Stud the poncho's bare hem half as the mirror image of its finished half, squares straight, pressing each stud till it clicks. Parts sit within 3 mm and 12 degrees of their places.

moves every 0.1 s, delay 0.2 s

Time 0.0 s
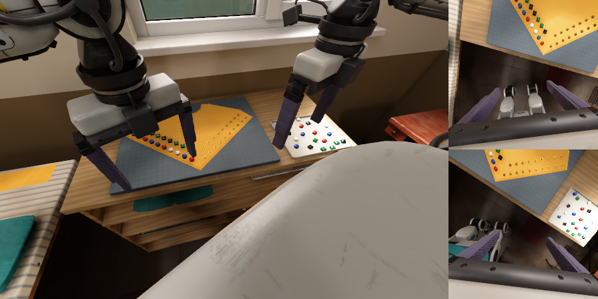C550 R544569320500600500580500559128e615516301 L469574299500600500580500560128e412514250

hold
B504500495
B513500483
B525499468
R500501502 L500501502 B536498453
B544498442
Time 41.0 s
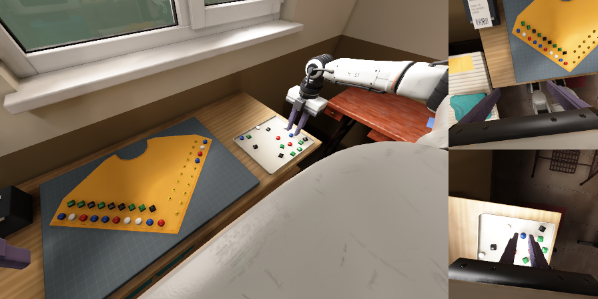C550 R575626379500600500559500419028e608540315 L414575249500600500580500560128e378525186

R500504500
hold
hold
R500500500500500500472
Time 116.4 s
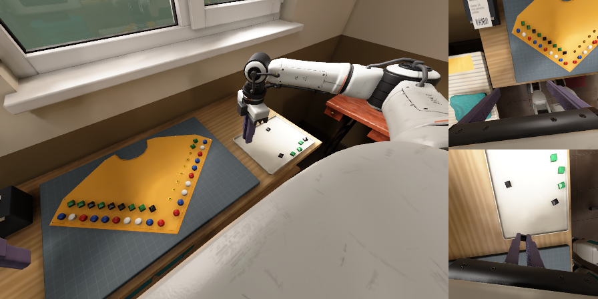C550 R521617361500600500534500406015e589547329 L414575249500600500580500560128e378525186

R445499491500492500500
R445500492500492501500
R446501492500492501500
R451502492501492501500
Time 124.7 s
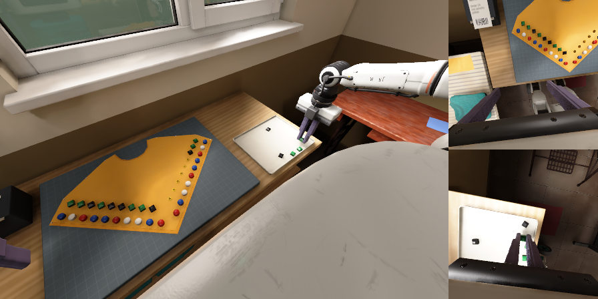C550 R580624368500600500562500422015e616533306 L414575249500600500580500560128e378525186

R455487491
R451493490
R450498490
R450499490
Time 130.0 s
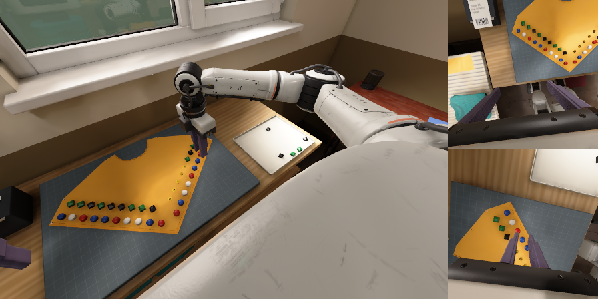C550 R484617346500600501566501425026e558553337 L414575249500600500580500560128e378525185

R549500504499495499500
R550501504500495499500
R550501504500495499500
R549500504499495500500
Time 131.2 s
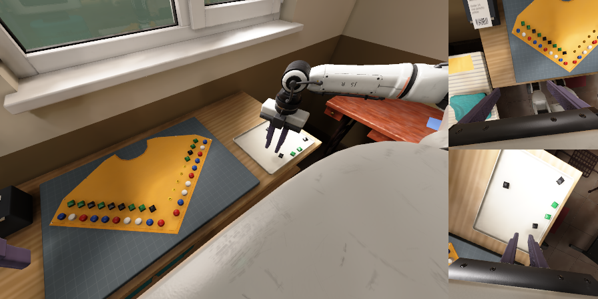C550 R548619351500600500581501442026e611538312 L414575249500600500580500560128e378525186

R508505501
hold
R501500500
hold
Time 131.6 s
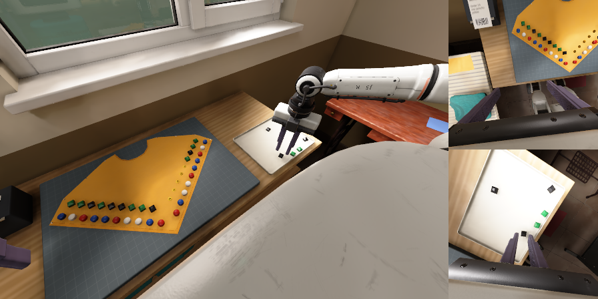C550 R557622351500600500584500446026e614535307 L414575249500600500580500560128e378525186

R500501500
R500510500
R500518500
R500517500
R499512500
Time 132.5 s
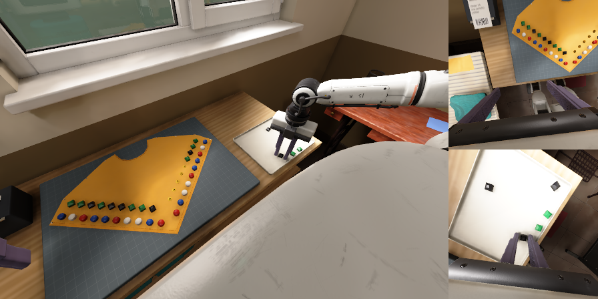C550 R557630351500600500584500446026e613536309 L414575249500600500580500560128e378525186

R500500500500499500474
hold
hold
hold
hold
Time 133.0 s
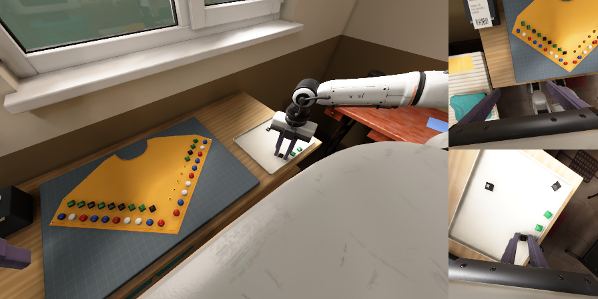C550 R557630351500600500584500447018e613536309 L414575249500600500580500560128e378525186

hold
R500492500
R499483500
R493478499500502500500
R485478498500503500500
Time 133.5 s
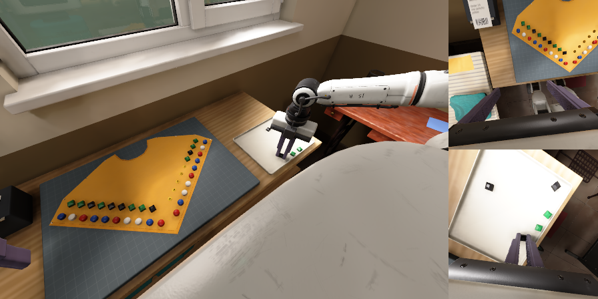C550 R557629351500600500584500446015e613536309 L414575249500600500580500560128e378525185

R473479496499504500500
R463480494499505500500
R456486493500505500500
R452493493500505500500
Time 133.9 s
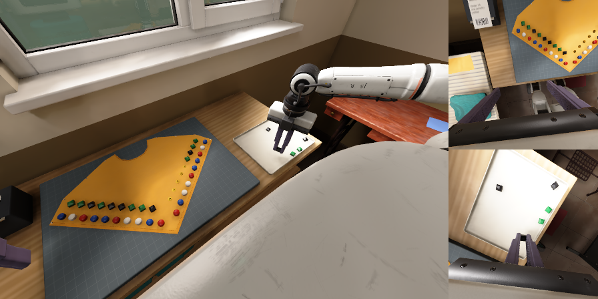C550 R548618350500600500581500442015e610538313 L414575249500600500580500560128e378525186

R450498492500505500500e467513528
R450499493500505500500e463511527
R450499493501505501500e460514524
R450501492500505501500e459515521
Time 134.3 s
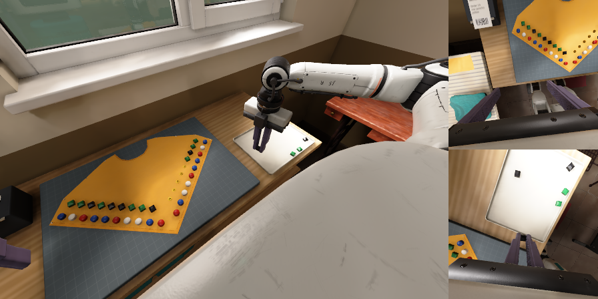C550 R530615347501600500577499437015e600544322 L414575249500600500580500560128e378525186

R451501492500505501500
R450500492500505501500
R450500492500505500500
R451500492500505500500
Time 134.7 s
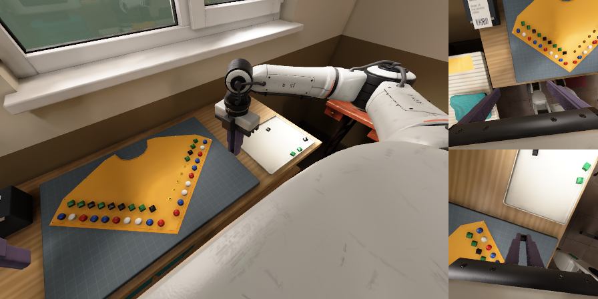C550 R508615344500600500572500431015e582549332 L414575249500600500580500560128e378525186

R451500492501505501500
R451501492501505501500
R456502493500505500500
R462503494500505500500
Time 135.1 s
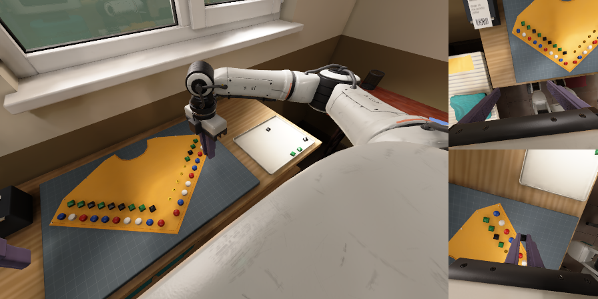C550 R483615341500600500566500425015e555554337 L414575249500600500580500560128e378525186

R472502496501505501500
R482502498501503501500
R492502499500501501500
hold
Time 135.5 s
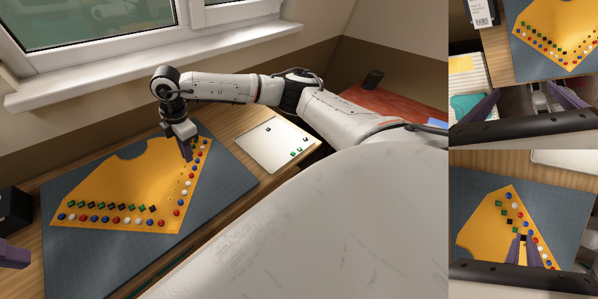C550 R469616339501600500560500420015e542555336 L414575249500600500580500560128e378525186

R500500500
hold
R500502500
R498512499
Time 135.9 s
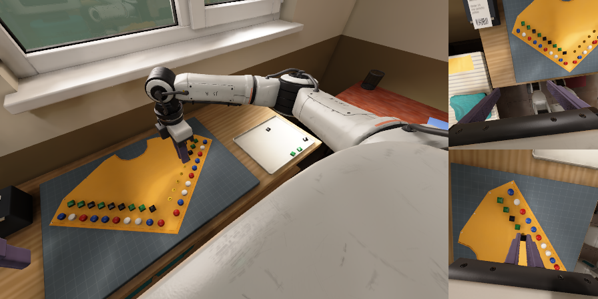C550 R467617338500600500560500420015e542555336 L414575249500600500580500560128e378525186

R496521497500501500500
R497520498
R499514499
R499510500
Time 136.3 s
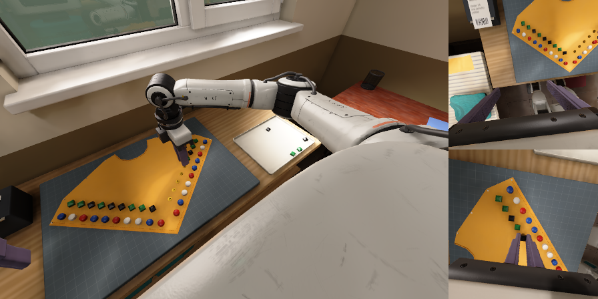C550 R466623338500600500559500419015e541558335 L414575249500600500580500560128e378525186

R500511500
R501512500
R501516499
R501517500
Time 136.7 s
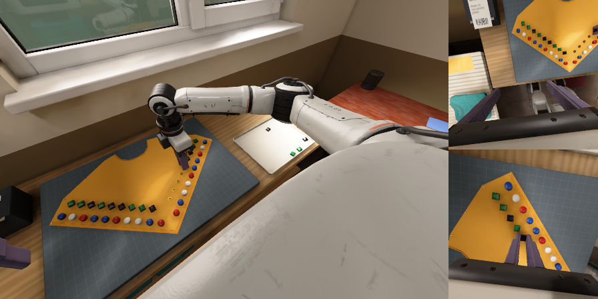C550 R466626338500600500559500419015e541559335 L414575249500600500580500560128e378525186

hold
hold
R501511500
R500506500
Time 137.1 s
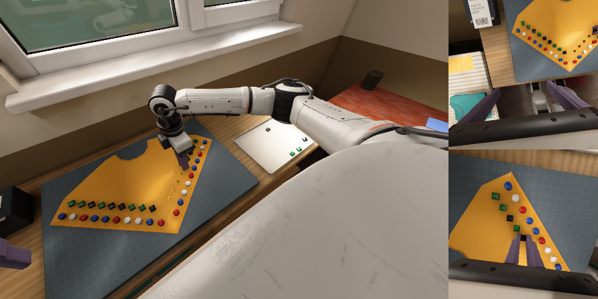C550 R466626338500600501559501419015e540559336 L414575249500600500580500560128e378525186

R500503500
R500501500500500500510
R500501500500500500507
hold
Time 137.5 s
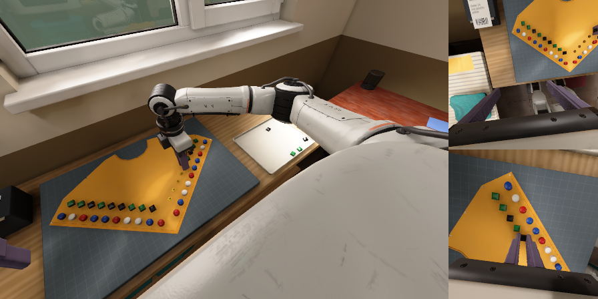C550 R466626338500600500559500419015e541559335 L414575249500600500580500560128e378525186

hold
hold
hold
R500498500
R500491500
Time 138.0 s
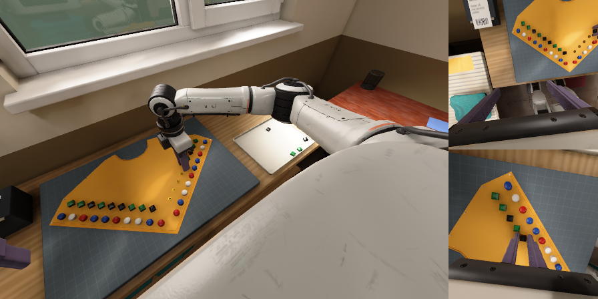C550 R466626338500600500559500419022e541559335 L414575249500600500580500560128e378525186

R501483501500500500504
R506483504500499500500
R514487509
R526490516500498500500
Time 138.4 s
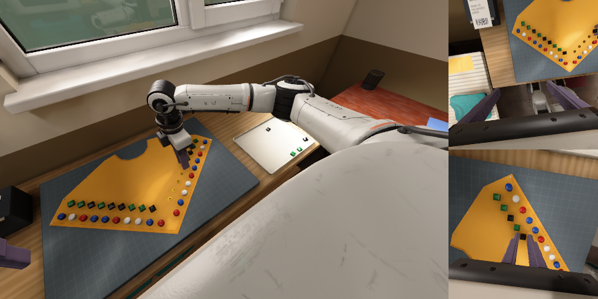C550 R466623338500600500559500419022e541557335 L414575249500600500580500560128e378525186

R535491522500497500500
R542494526500497500500
R545498528500497500500
R547500528499497499500
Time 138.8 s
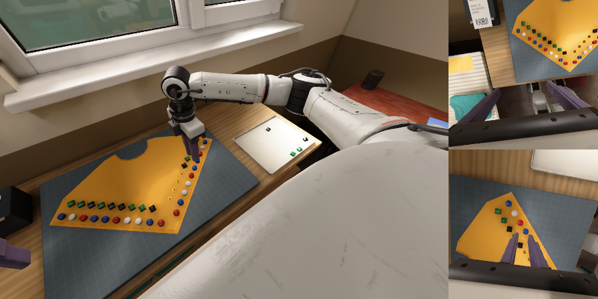C550 R477618344500600501562500421026e551554337 L414575249500600500580500560128e378525185

R547500529499498499500
R547500529500498500500
R547500529500497500500
R547500529500497499500
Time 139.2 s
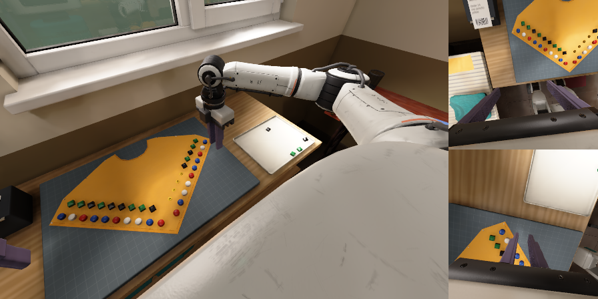C550 R497617356500600500565500424026e569552335 L414575249500600500580500560128e378525185

R547501529500498499500
R547501529500498500500
R547501529501497500500
R547502529501497500500
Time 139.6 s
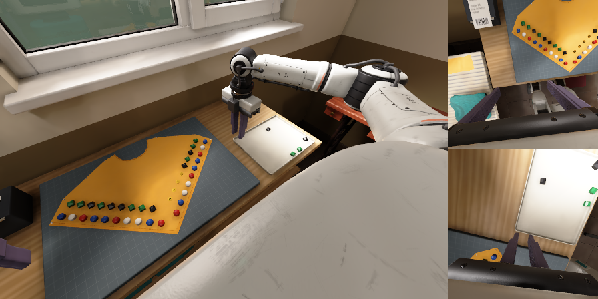C550 R518617369500600500568500427026e583549331 L414575249500600500580500560128e378525185

R546504529500497499500
R542507526500497499500
R536510522
R526510516501498500500
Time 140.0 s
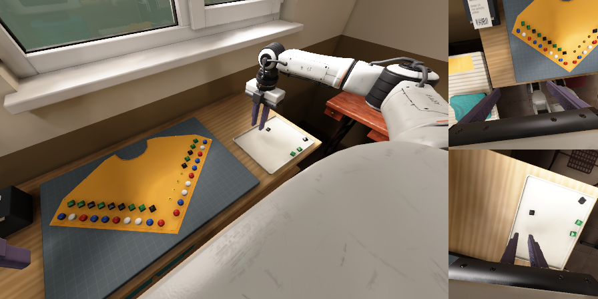C550 R539618381500600500571500430026e591547328 L414575249500600500580500560128e378525186

R517508511
R508505506
hold
hold
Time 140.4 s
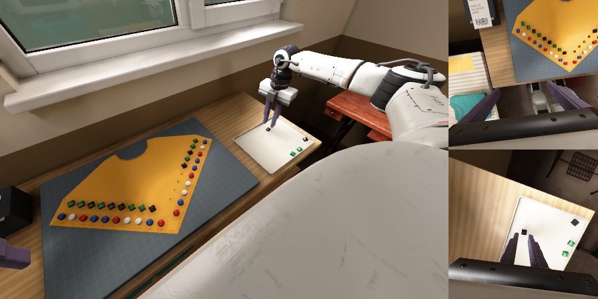C550 R551622389500600500573500432026e593547326 L414575249500600500580500560128e378525185

hold
hold
R500509500
R501518500
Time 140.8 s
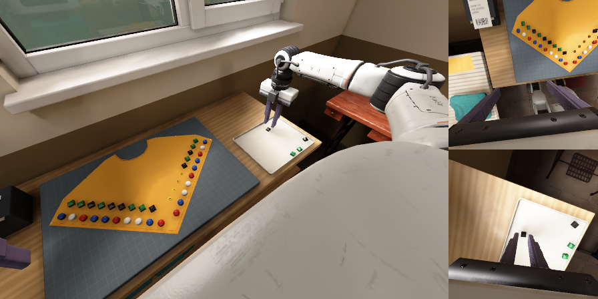C550 R552622389500600500573500432026e593547327 L414575249500600500580500560128e378525186

R500519500
R500513500
R500507500
R500504499
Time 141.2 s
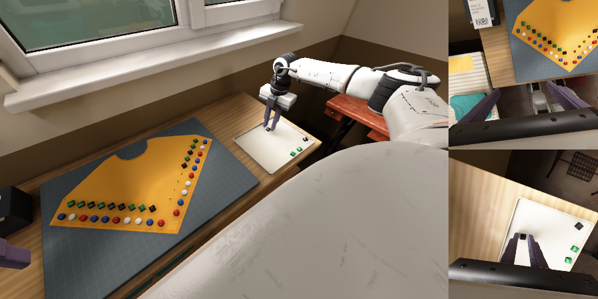C550 R552629389500600500573500432026e592549327 L414575249500600500580500560128e378525185

hold
hold
R500500501500500500474
hold
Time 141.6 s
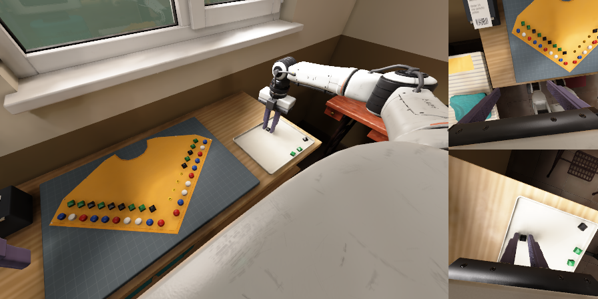C550 R552630389500600500573500432026e592550327 L414575249500600500580500560128e378525186

hold
hold
hold
hold
hold
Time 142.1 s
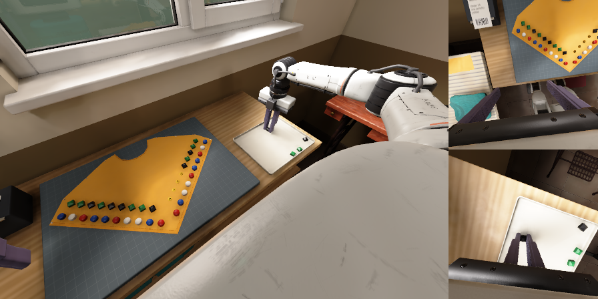C550 R552630389500600500573500432015e592550327 L414575249500600500580500560128e378525186

hold
R500491500
R499483499
R495478495500501500500
R487477491
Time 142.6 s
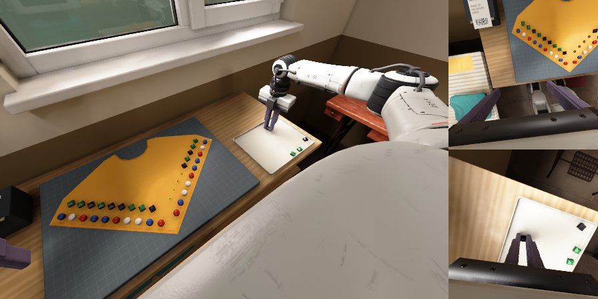C550 R552628389500600501573500432015e592549327 L414575249500600500580500560128e378525185

R477478485499502500500e499491502
R469481478499502500500e497492503
R463487474500502500500e495499503
R459494472500502500500
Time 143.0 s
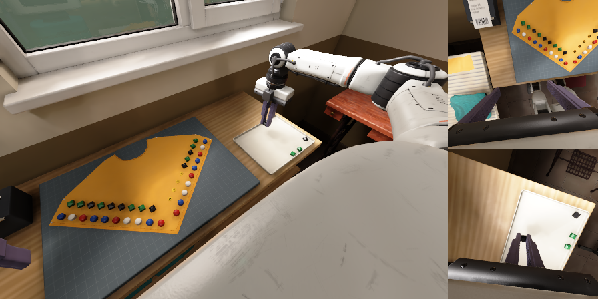C550 R544618384500600500571500430015e593546327 L414575249500600500580500560128e378525186

R458498471499503500500
R457499470
R457499470499502500500
R458500471500502500500
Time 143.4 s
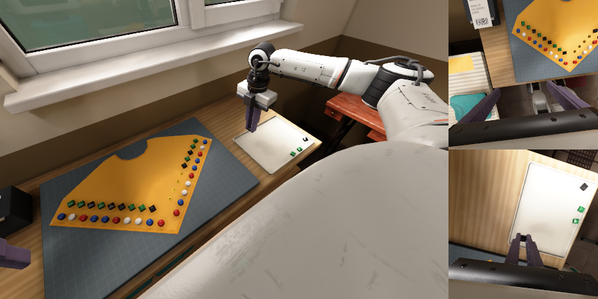C550 R526615372500600500569500427015e589547329 L414575249500600500580500560128e378525186

R458500471500502501500
R458500471499503501500
R458500471
R458501471500502500500
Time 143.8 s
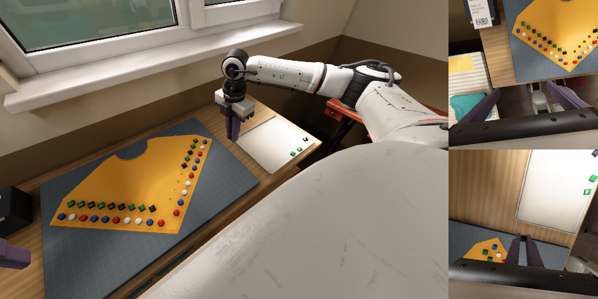C550 R507615359500600500566500425015e579550333 L414575249500600500580500560128e378525186

R458500471500502500500
R457500471500502501500e463502505
R458500471500503501500
R459501471
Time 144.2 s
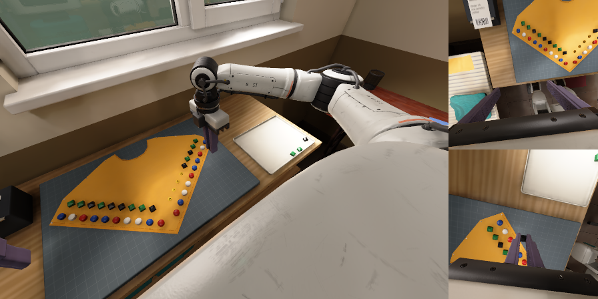C550 R489615346500600500564500423015e564553336 L414575249500600500580500560128e378525186

R462502474500502500500
R468502478500502500500
R477503484500502500500
R485503490
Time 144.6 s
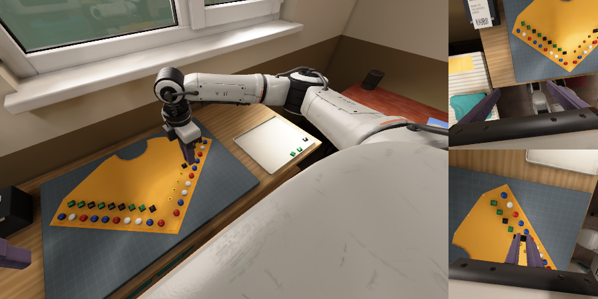C550 R471616335501600500561500421015e547554337 L414575249500600500580500560128e378525186

R492501495500501501500
hold
R500500500
hold
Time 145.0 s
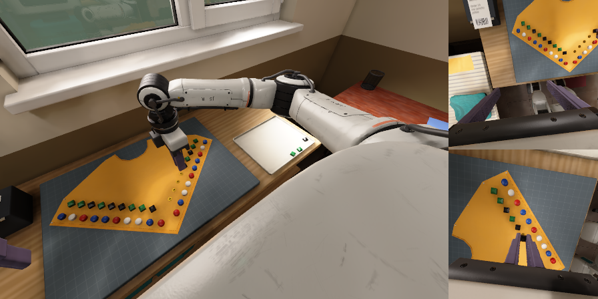C550 R465617331500600500559500419015e540555336 L414575249500600500580500560128e378525186

R500502500
R498512498
R496521497500499500500
R497520498
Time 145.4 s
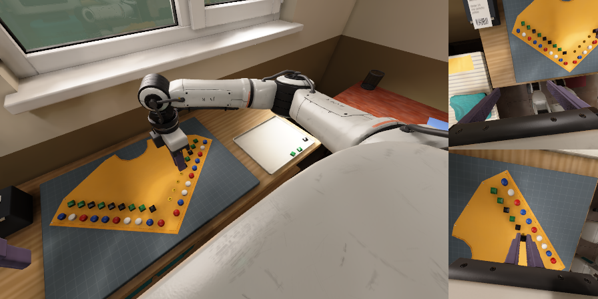C550 R465618331500600500559500419015e540555336 L414575249500600500580500560128e378525186

R499514499
R500510499
R500511500
R500512500
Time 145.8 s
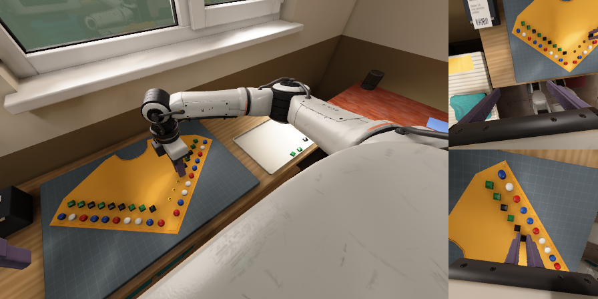C550 R464626330500600500560500420015e539559334 L414575249500600500580500560128e378525186

R501515500
R501516500
hold
hold
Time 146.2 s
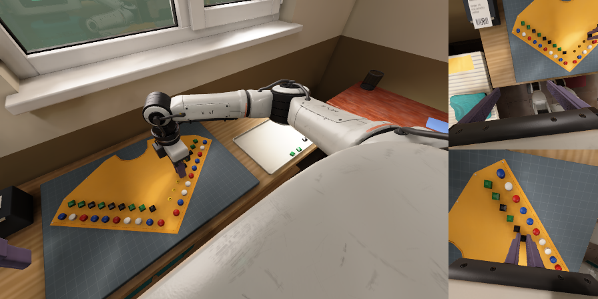C550 R464627331500600501560501420015e539560335 L414575249500600500580500560128e378525186

R500511500
R500506500
R500503500
R499501500500500500510
R499500500500500500507
hold
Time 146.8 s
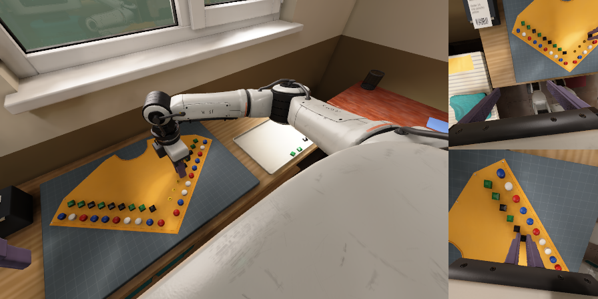C550 R464626330500600500560500420015e539559335 L414575249500600500580500560128e378525186

hold
R500499500
R501492500
R502484501500501500500
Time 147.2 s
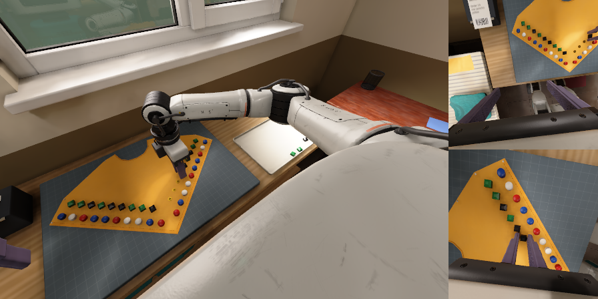C550 R464626330500600500560500420022e539559334 L414575249500600500580500560128e378525186

R507483502500505500500
R515486504500509500500
R528489507500513500500
R538491510500517500500
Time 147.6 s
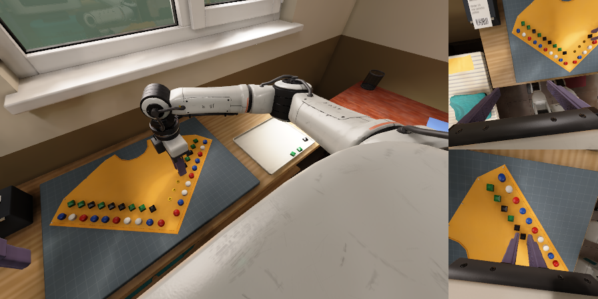C550 R466621330500600500557500418022e540557335 L414575249500600500580500560128e378525186

R546495511499518500500
R550498512499518499500
R551499513500518499500
R551500512500517499500
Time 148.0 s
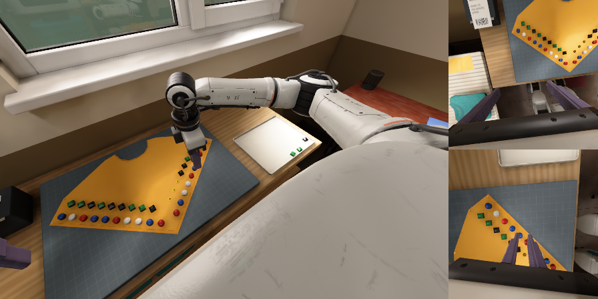C550 R484617335499600500534500406022e562555336 L414575249500600500580500560128e378525185

R551500512500517500500
R551500513500518500500
R551500513499518499500
R551500513499518499500
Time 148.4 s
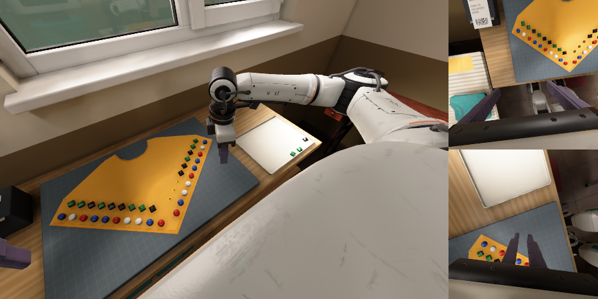C550 R507617340500600501507501400022e584551330 L414575249500600500580500560128e378525185

R551501512500517500500
R551501512500517500500
R551501512500518499500
R551501513500518499500
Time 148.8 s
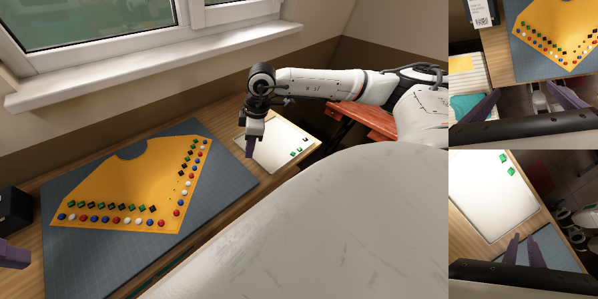C550 R526617345500600500483500401022e598546323 L414575249500600500580500560128e378525185

R551502513500517500500
R551505512500517500500
R546507511500518499500
R539509510500517499500
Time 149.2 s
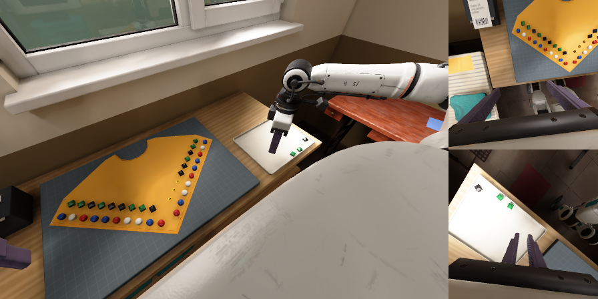C550 R552618351500600500455500411022e614535308 L414575249500600500580500560128e378525185

R528510508500514500500
R518508505500511500500
R509504502
R503502500
